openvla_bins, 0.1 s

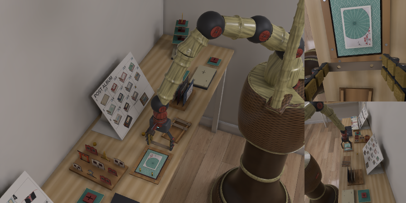R 41 213 1807, 3 73 68, -89 -29 35, 103. Base. Camera 1447, -1 -74 -67

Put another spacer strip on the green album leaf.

118 140 115 128 127 127 174 128 128 128
